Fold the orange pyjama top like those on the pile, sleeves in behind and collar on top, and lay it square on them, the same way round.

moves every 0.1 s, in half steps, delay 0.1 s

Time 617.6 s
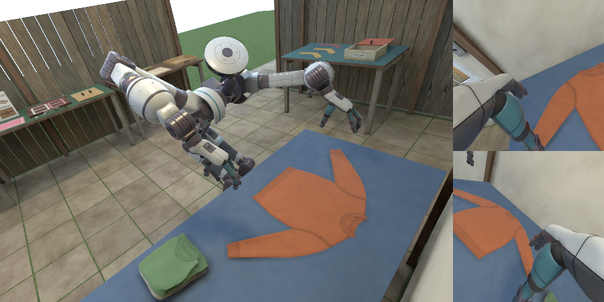C534 R474648423500600499585499447119t521486652i530630654m506630655e374556509 L609653495500600500415500553119t522514652i530370654m506370654e615632616

hold
R500494500e512482505 L500494500e499512494
R498482501e530450514 L498480501e494530483
R498464501e541424519 L498464501e488532477
R501452502499500498500e544416520 L501452502e482522473
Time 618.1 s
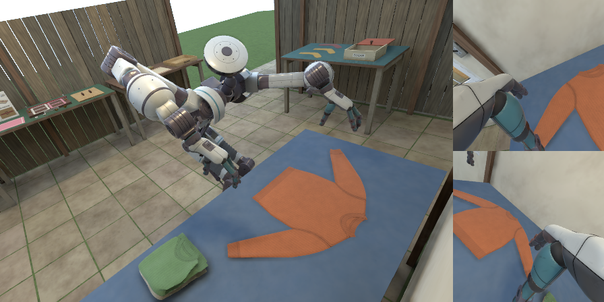C534 R474646423500600499585499447119t521486652i530630654m506630655e377551511 L608650495500600500415500553119t522514652i530370654m506370654e614635615

R500444500e539420518 L500444500499500498500e480512470
R497448499e522438511 L500448500e481502476
R500456500e506454504 L499458498e484494481
R500464500e501460497 L500466500e485492483
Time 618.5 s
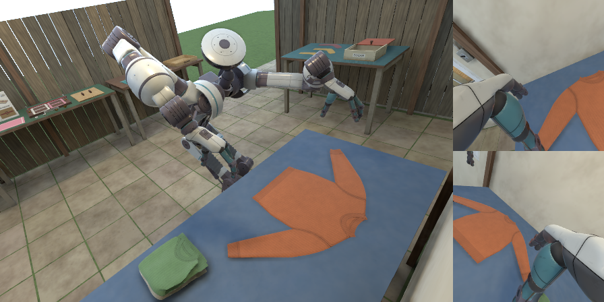C534 R474634423501600499585499447119t521486652i530630654m506630655e385535515 L609638495500600499415500553119t522514652i530370654m506370654e610638609

R501462497e501460497 L499462498e482492482
R502458499e502458499 L500458500e479494477
R500462500e502460499 L502464499e477500476
R500472500e501462493 L500478500503500501500e476508479
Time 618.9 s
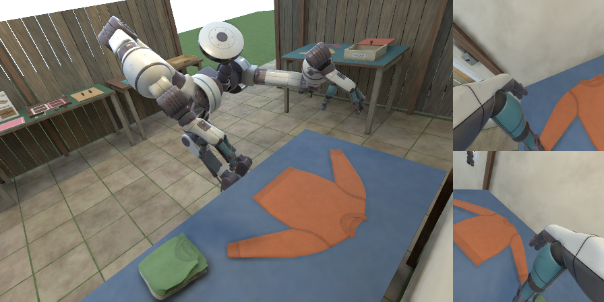C534 R474626423501600499585499447119t521486652i530630654m506630655e385526515 L609629495500600499415500553119t522514652i530370654m506370654e607636606

R502490499501500502500e503478492 L500494500e478520480
Re502492495 Le486520485
L502506499
hold
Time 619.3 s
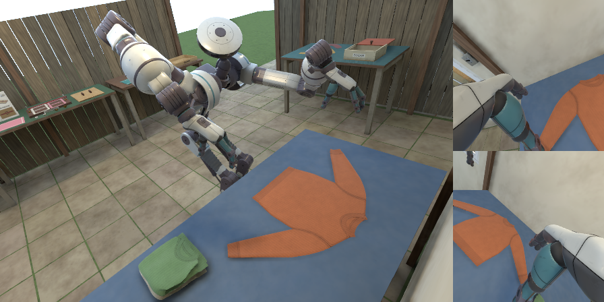C534 R474624423500600499585500447119t521486652i530630654m506630655e386521513 L609628495499600500415499553119t522514652i530370654m506370654e602640602

hold
hold
B507500500
R499500498 B520500500
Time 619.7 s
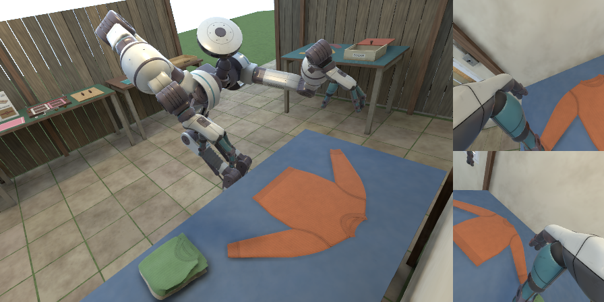C534 R474623423500600499585499447119t521486652i530630654m506630655e385521513 L609628495500600500415500553119t522514652i530370654m506370654e602640601

B535500500
B548500500
B556500500
B559500500
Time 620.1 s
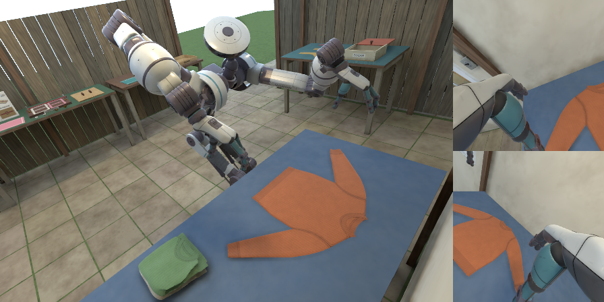C534 R487623415501600499585499447119t521486652i530630654m506630655e396521506 L622628487500600500415500553119t522514652i530370654m506370654e613640594

B558500501
B552500500
B541500500
B528500500
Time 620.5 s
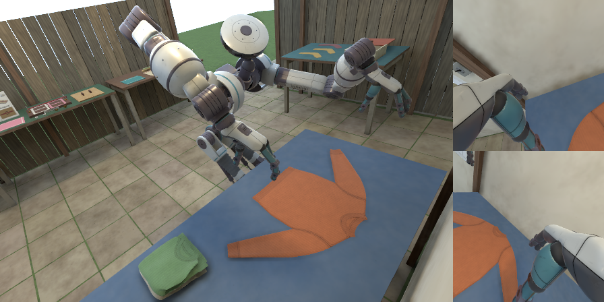C534 R508624401500600499585500447119t521486652i530630654m506630655e417521493 L643628473499600501415499553119t522514652i530370654m506370654e634640581

L493494504 B513500500
hold
hold
hold
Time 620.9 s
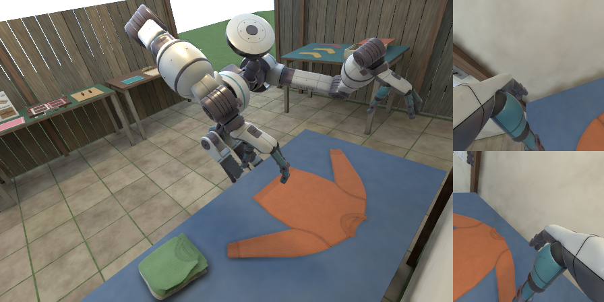C534 R512623399500600499585500447119t521486652i530630654m506630655e424521489 L647628471499600501415499553119t522514652i530370654m506370654e641640577

hold
hold
hold
hold
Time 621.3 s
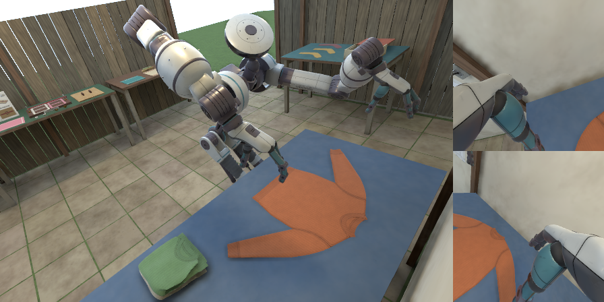C534 R512624399500600499585500447119t521486652i530630654m506630655e423521489 L647628471500600501415499553119t522514652i530370654m506370654e640640577

hold
hold
hold
hold
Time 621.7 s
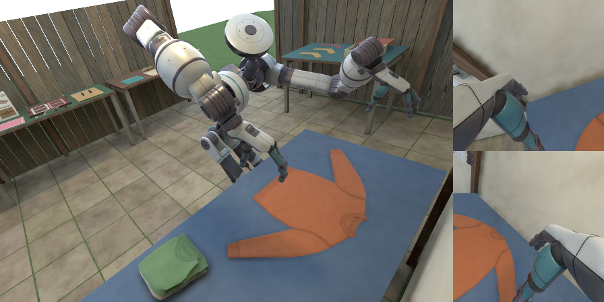C534 R512623399500600499585499447119t521486652i530630654m506630655e423521489 L647628471500600500415500553119t522514652i530370654m506370654e640640577

R504500498499500498500
R505500497498498496500
R509502495497496495500e494508492
R512502492495496491500e493510490
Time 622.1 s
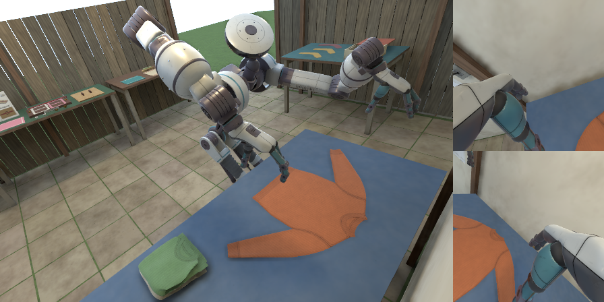C534 R513623399502600498585498448119t521486652i530630654m506630655e423521489 L647628471500600500415500553119t522514652i530370654m506370654e640640577

R514502488493496490500e487514488
R518504486492494488500e481520485
R521504485491494487500e479524481
R522504482490496485500e478528480
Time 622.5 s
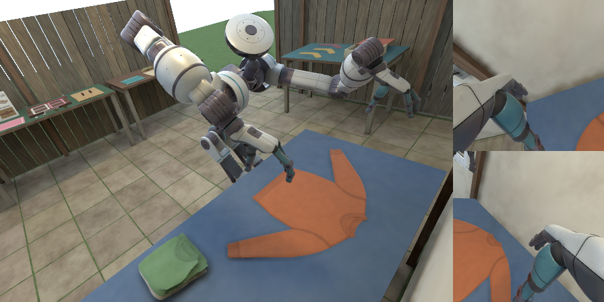C534 R517624396509599493587488451119t521486652i530630654m506630655e420524486 L647628471500600500415500553119t522514652i530370654m506370654e640640577

R523502479487496484500e476530479
R524504477486496485500e474534475
R525504474483498484500e473538473
R523506470483498484500e472542472
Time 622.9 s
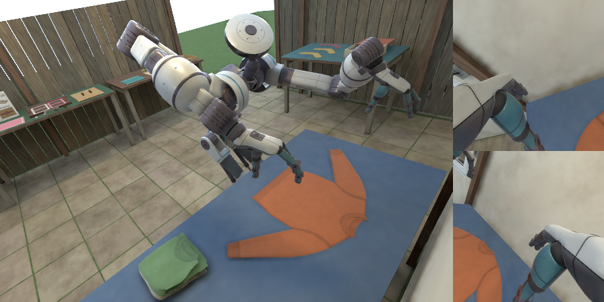C534 R522624391520597484586475456119t521486652i530630654m506630655e416530481 L647628471500600500415500553119t522514652i530370654m506370654e640640577

R522506469483500484500e473546469
R521508467482502487500e472550467
R520514465480506488500e473554464
R517516462479508490500
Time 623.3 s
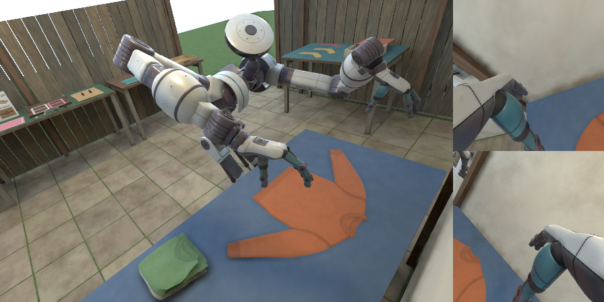C534 R527626383530591472582460460119t521486652i530630654m506630655e410540475 L647628471500600500415500553119t522514652i530370654m506370654e640640577

R512524462481508494500
R511528465483510497500e478566462
R510536466487512500500e482568460
R510542470488512504500e486570460
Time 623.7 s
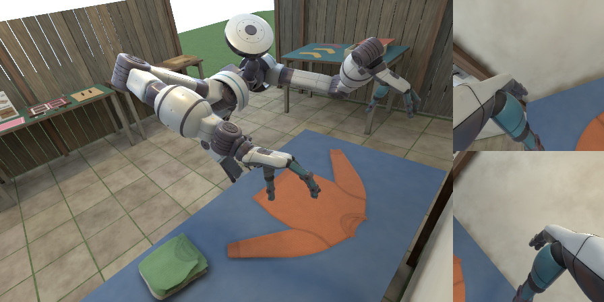C534 R530631375531586459578452459119t521486652i530630654m506630655e406552467 L647628471500600500415500553119t522514652i530370654m506370654e640640577

R507550474489512510500e490574458
R507558478494512514500e492578457
R508564485497510517500e496580457
R509570491501506520500e502584456
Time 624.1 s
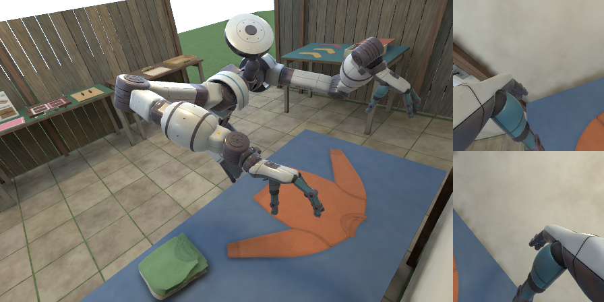C534 R531642369521585452578456455119t521486652i530630654m506630655e404568458 L647628471500600500415500553119t522514652i530370654m506370654e640640577

R512574496505504522500e507586456
R518574500507502523500e515588454
R523572506510498524500e524586454
R531568509514492522500e531584455
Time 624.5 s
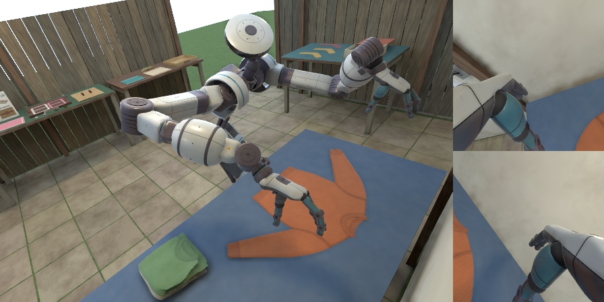C534 R533658368505589456583471452119t521486652i530630654m506630655e405586448 L647628471500600500415500553119t522514652i530370654m506370654e640640577

R538564512515488521500e536584457
R545558513516486519500e543582458
R551552517515484517500e547580460
R557544525516480514500
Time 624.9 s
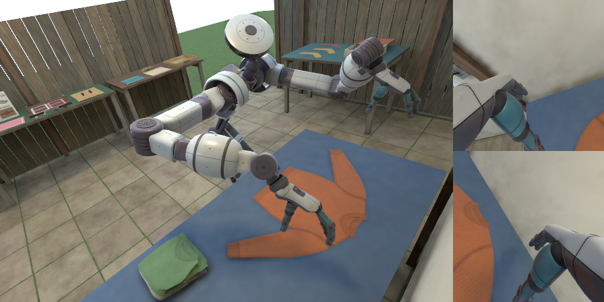C534 R541671371495594466590489457119t521486652i530630654m506630654e413604439 L647628471500600501415500553119t522514652i530370654m506370654e640640577

R563538531518476513500
R567532535517474511500
R572526540516472510500e567554468
R572520544516468510500
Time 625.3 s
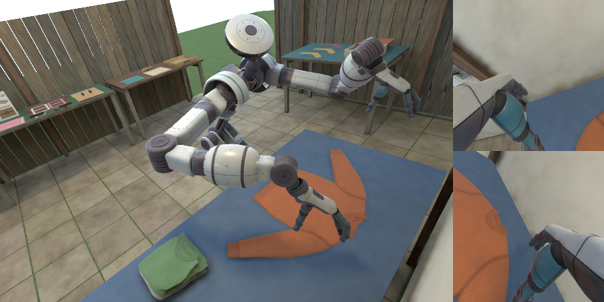C534 R555680379491597477596503474119t521486652i530630654m506630654e425619432 L647628471500600501415500553119t522514652i530370654m506370654e640640577

R578510552516464510500
R578510557515464508500
R572502553513464504500e569530481
R570496554514464502500e570520482
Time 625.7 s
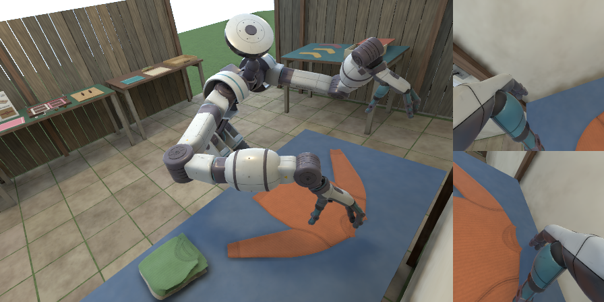C534 R570682390490598486599510500119t521486652i530630654m506630654e440629426 L647628471500600501415500553119t522514652i530370654m506370654e640640577

R567488556512464501500
R562486556512464501500
R559484555511464499500e569518490
R556480552510466497500e561508491
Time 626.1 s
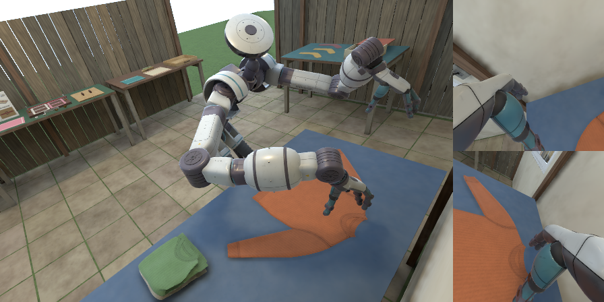C534 R584680402492599492595510528119t521486652i530630654m506630654e455634423 L647628471500600501415500553119t522514652i530370654m506370654e640639577

R551480548508468498500e557504493
R546478546507470496500e558508495
R541478542507472496500e550506497
R535480538505476497500e544502498
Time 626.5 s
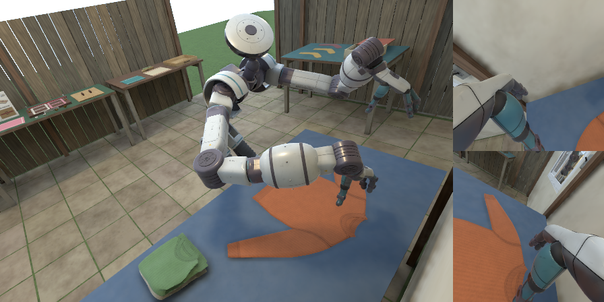C534 R595675412496600496586506551119t521486652i530630654m506630654e468636421 L647628471500600501415500553119t522514652i530370654m506370654e640639577

R531482534505478497500e542502499
R527482531505482497500e536500500
R522484525503484496500e529498499
R519488520503488496500e522498500
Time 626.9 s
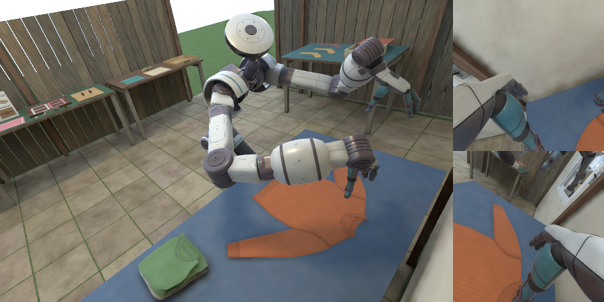C534 R602671420499600499577502564119t521486652i530630654m506630654e477636421 L647628471500600501415500553119t522514652i530370654m506370654e640639577

R512492514502490499500
R507494510502494499500
R505498504
hold
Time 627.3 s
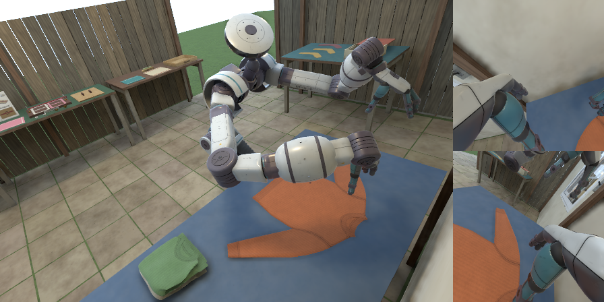C534 R604670422500600500573500568119t521486652i530630654m506630654e480636421 L647628471500600501415500553119t522514652i530370654m506370654e640639577

hold
hold
Rt500503501i500497501m500497500 L494500501500504500500t500497501i500503501m500503500e504494503
R501502502t500506501i500494501m500493500 L485500501500508500500t500494501i500506501m500507500e508490512
Rt500509501i500491501m500490500 L474500502500512500500t500491501i500509501m500510500e513482520
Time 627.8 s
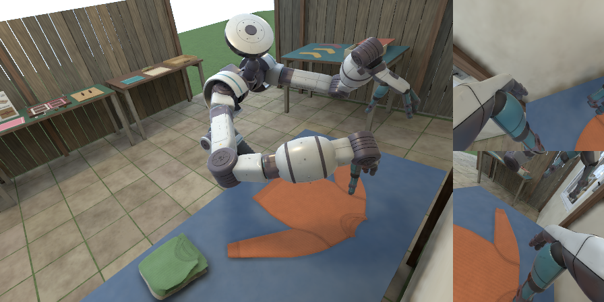C534 R605670422500600500573500568119t521488652i530628654m506629654e481636421 L646628471500600501416499555119t522512652i530372654m506371654e641639578

R501504502t500510501i500490500m500489500 L463500503500516500500t500490500i500510500m500511500e516476528
R501506502t500510500i500490500m500489500 L454504503500522500500t500490500i500510500m500511500e520470535
R502508504t500511500i500490500m500489500 L446508505498528501500t499489500i500510500m500511500e521468537
R502508504t500510500i500490500m500489500 L438512507499532503500t500489500i500510500m500511500e514484527
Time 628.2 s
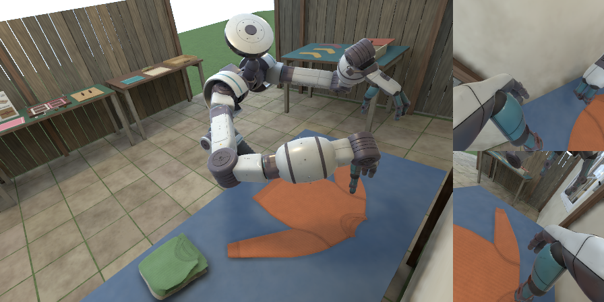C534 R605671423500600500573500568094t522500654i530615655m506615654e481636421 L638629472501600501425500566094t522500653i530385655m506385654e644634583

R502510504t500510500i500489500m500489500 L434516507499534503500t500489500i500511500m500511500
R501510502t500511500i500489500m500489500 L431520506499534503500t500489500i500511500m500511500
R501510502i500496500m500495500 L433522505501534502500t500494500i500503500m500502500
R503512501t500502500i500496500m500496500 L434528507501534502500t500501500m500501500
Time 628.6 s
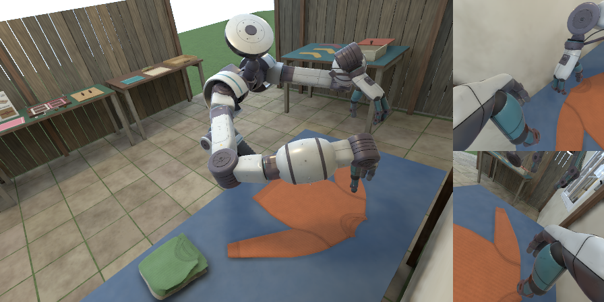C534 R605673423500600500573500568068t522513653i530601655m506601654e481637421 L624632473501600500443500582067t521486653i530399655m506399654e646634587

R503512501t500498500i500500499m500499500 L434530507501534502500t500501500i500501500m500502500
R501514502t500504500i500495500m500497500 L435532509499534503500t500498500i500502500m500501500
R501512502t499500500i500499500m500499500 L435534509499534503500t501486499i500509499m500504499
R501514502t500501500 L435538509501534502500t500499500i500501500m500501500e495530507
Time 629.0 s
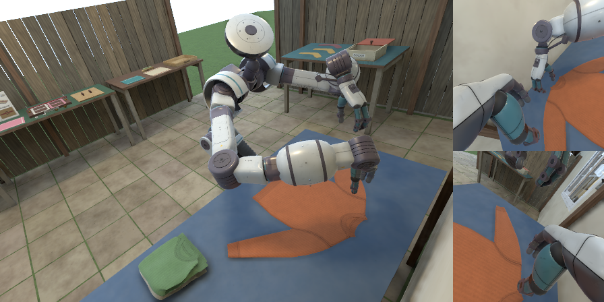C534 R606676424500600500573500568063t522516653i530599655m506599655e481638421 L609638475501600500466500594065t522485653i530399655m506399654e645641588

R501514502t500501500m500501500 L435540509500536500500t500498500i500502500m500502500
R501514502t500501500 L437542508501536502500t499504500i500498500m500500501
R501514502500498500500 L437544508501534502500i500499500
R503516501 L437544508501534502500
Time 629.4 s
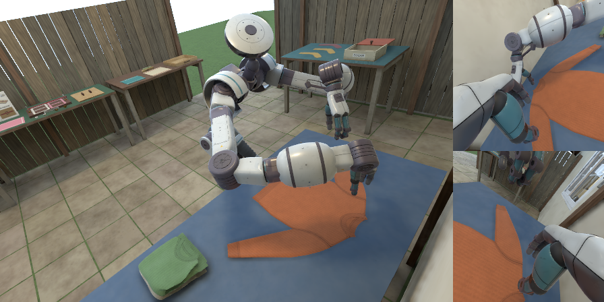C534 R606678424500600500573500568062t521516653i530599655m506599655e481639421 L595647477501600501491500600060t521482653i530402655m506401655e643648589

R501516502 L439546509499534503500t500501500
R500516500 L439548509499534503500
R500516500 L437550509500534500500
R500516500 L437550509500534500500
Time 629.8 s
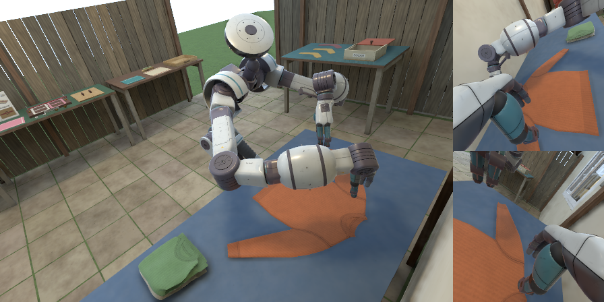C534 R606682424500600500573500569062t521516653i530599655m506599655e481641422 L582657478501600500516500599061t521483653i530401655m506401655e640656589

R500516500 L437550509501534502500
R500518500 L440550510501534502500
R501518502 L440552510501534502500
R500518500e496500500 L440558510501534502500
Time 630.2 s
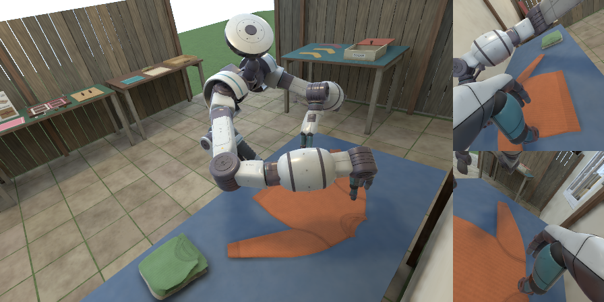C534 R606685424500600500573500569062t521516653i530599655m506599655e481642422 L569668481501600500541500591061t521483653i530401655m506401655e637663588

R500518500 L442564509500534500500
R500518500 L446568509500532500500
R500520500 L451566509501528502500e484532504
R500516500 L460560509501524502500
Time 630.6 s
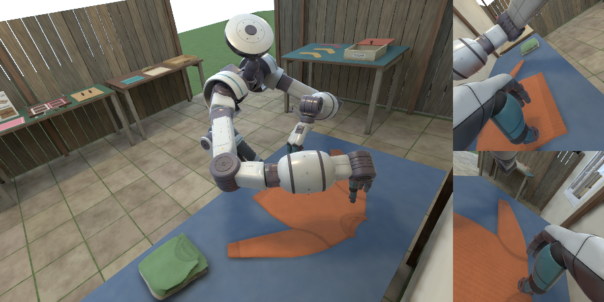C534 R606689424500600500572500569062t521516653i530599655m506599655e481643422 L556682483501600500562499579061t521483653i530401655m506401655e633671587

R500512500 L468550507498520501500
R500510500 L476536506500514500500
L484524504501510502500
R500502500 L492512502
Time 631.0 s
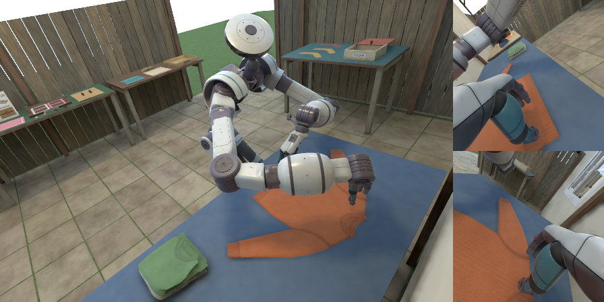C534 R606692424500600500572500569062t521516653i530599655m506599655e481644422 L550691484501600500572500570061t521483653i530401655m506401655e630676588

hold
hold
R500506500 L500506500
R500514500 L500512500
R500520500 L500520500
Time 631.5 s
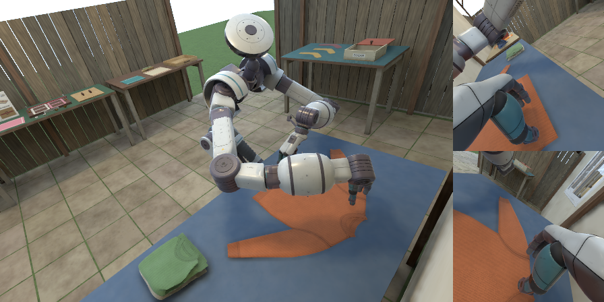C534 R606693424500600500572500569062t521516653i530599655m506599655e481644422 L549693485500600500573500569061t521483653i530401655m506401655e629677588

R500524500 L500524500
R500526500500502500500 L501526502
R501524502 L500524500
R499520503 L500520500
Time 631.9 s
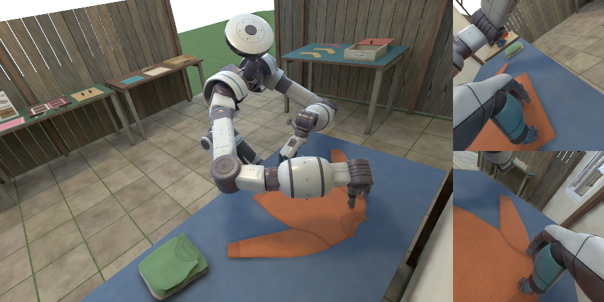C534 R606698424500600500573500568062t521516653i530599655m506599655e480646423 L549698485500600500573500569061t521483653i530401655m506401655e628680590

R498516501 L500514500
R500508500 L500508500
hold
R500500500
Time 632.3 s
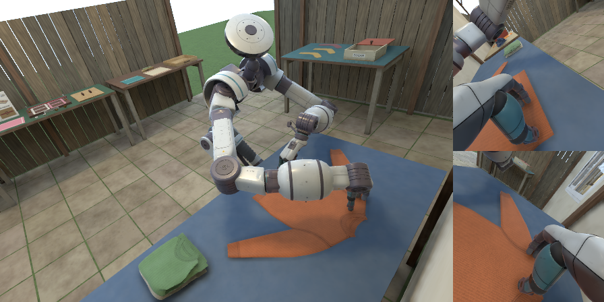C534 R606701424500600500573500568062t521516653i530599655m506599655e480647423 L549701485500600500573500569061t521483653i530401655m506401655e627681591

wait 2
R500502500 L500502500
R500506500 L500506500
R500508500 L500506500
R500506500 L500506500
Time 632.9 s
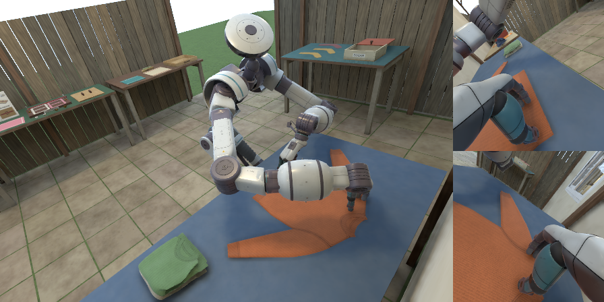C534 R606701424500600500573500568062t521516653i530599655m506599655e480647423 L549701485500600500573500569061t521483653i530401655m506401655e627681591

R500506500 L500506500
R500506500 L500506500
hold
R500506500
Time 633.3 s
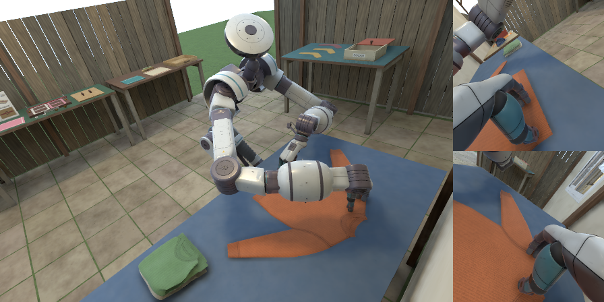C534 R606702424500600500573500568062t521516653i530599655m506599655e480648424 L549703485500600500573500569061t521483653i530401655m506401655e627682591

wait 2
Rt500501500 L500502500
Ri500501500 L500504500
Rt500501499 L500506500
R500508500 L502506499
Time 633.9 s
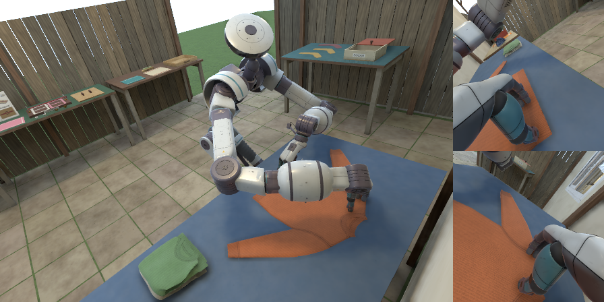C534 R606702425500600500573500568062t521516653i530599655m506599654e480648424 L549703485500600500573500569061t521483653i530401655m506401655e627682592

L502506499
R500506500t500501500 L502508499
Ri501501500
R500508500m499500500 L502506499
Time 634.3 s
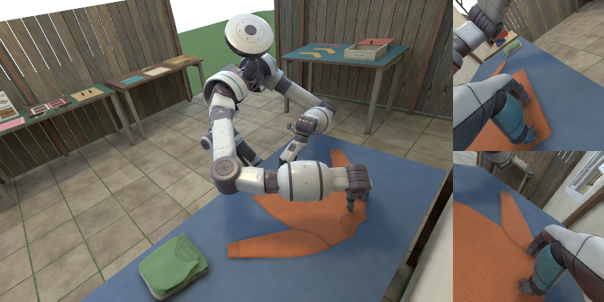C534 R606703425500600500573500568062t521517653i530599655m506599654e480648424 L549704485499600499573501569061t521483653i530401655m506401655e627683592

Lm500499500
hold
Ri500501500
Rt500501501
hold
Lt500501501
Rm501500500
Rt500504500i500497500m501497500 Lt500496500i500503500m500503500
Rt500505499i500495500m500495500 Lt500495500i500505500m500505500
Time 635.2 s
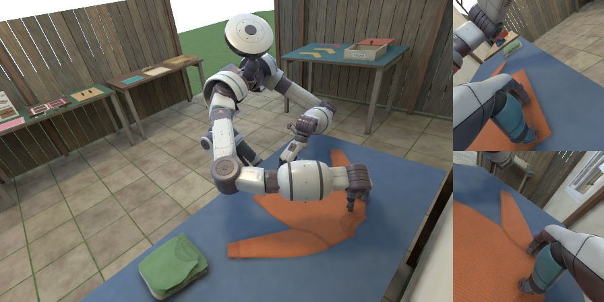C534 R606702425500600500573500568062t521517654i530599654m506599654e480648424 L549704485499600500573501569062t521483654i530401655m506401654e627683592

hold
Rt500505500i500495500m500495500 Lt500495500i500505500m500505500
Rt500504500i500495500m500495500 L502508499i500505500m500505500
Lt500496500i500505500
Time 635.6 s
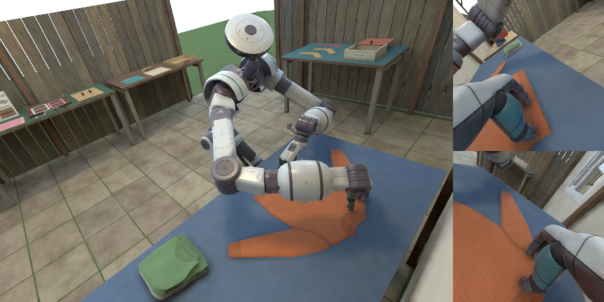C534 R606703425500600500573500568053t521521653i530595654m506593654e480648424 L549704485499600500573501569053t521479654i530405655m506406654e627683592

Rt500504500i500496500m500495500 L500506500t500496500i500505500m500505500
Rt500504500i500496500m500495500 Lt500495500i500505500m500505500
Rt500504500i500496500 Lt500495500i500505500
Rt500505500i500496500m500495500 Lt500495500i500505500m500505500
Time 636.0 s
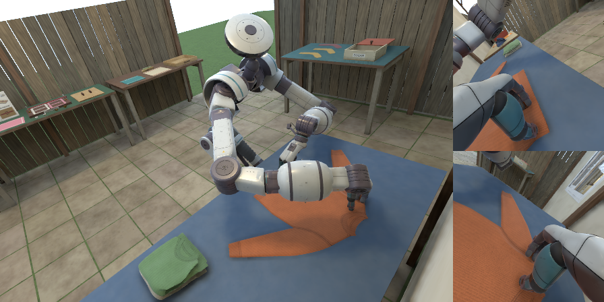C534 R606702425500600500573500568045t521523653i530590654m506588654e480648424 L549703485500600500573500569044t521475654i530410655m506411654e627683592

Rt500505500i500496500m500495500 L502508499t500494499i500505500m500505500
Rt500505500i500496500 Lt500494499i500505500
Rt501505500i500496500m500495500 L502506499t500494500i500505500m500505500
R502508499t501506500i500495500m500495500 Li500506500m500505500
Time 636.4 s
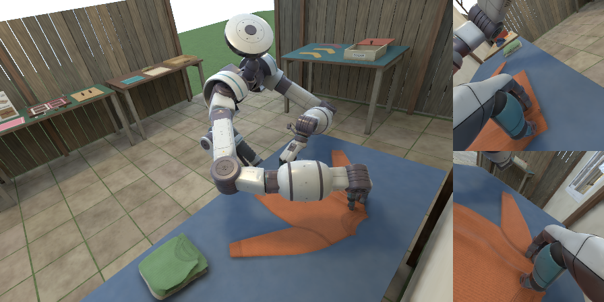C534 R606702425500600500573500568037t521526653i530586654m506582654e480648424 L549703485499600500573501569033t521469653i529415655m506416654e627683592

Rt500506500m500495500 Lt500496500i500506500m500505500
Rt500506500i500495500m500495500 Lt500495500i500506500m500505500
R499508498t500506500i500495500m500495500 L502508499t500495500i500506500m500505500
Rt500506500i500495500m500495500 Lt500495500i500506500m500505500
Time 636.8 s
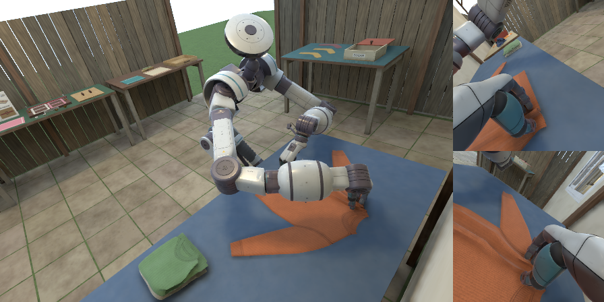C534 R606702425500600500573500568027t521531654i530582655m506576654e480648424 L549703485499600500573501569023t521465653i529421655m506422654e627683592

Rt500506500i500495500m500495500 Lt500495500i500506500m500505500
Rt500507499i500495500m500495500 L503506501t500494500i500506500m500505500
Rt500507499i500495500m500495500 Lt500495500i500507500m500505500
Rt500507500i500494500m500495500 Lt501494500i500507500m500505500
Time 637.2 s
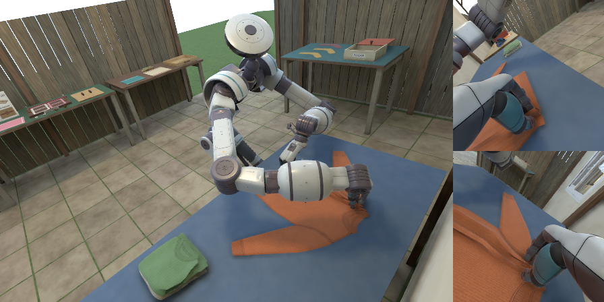C534 R606702425500600500573500568015t521537654i530576655m506570655e480648424 L549703485499600500573501569011t521459654i529428655m506428655e627683592

Ri500494500m500495500 L502508499t501494500i500507500m500505500
Rt500505500i500494500m500494500 Lt500494500i500508499m500506500
Rt500507500i500494500m500494500 Lt500493499i500508498m500506499
Rt500508499i500493499m500495499 L502506499i500504499m500506499
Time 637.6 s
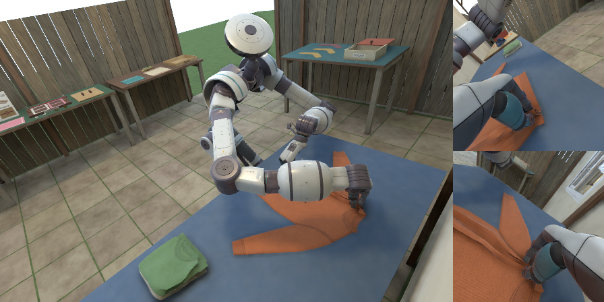C534 R606702425500600500573500568005t521542654i530570655m506565655e480648424 L549703485499600500573501569001t521455654i529434656m506433655e627683592

Rt500503499i500493499m500496499 Lt501495498i500505498m500502499
Ri500492499m500498499 Lt502484495i500512496m500504498
R499508498t501516496i499492497m501495498 L502508499t503474491i499519493m501508496
R499508498t503527492i499487494m501492496 Lt504467487i499523490m501510495
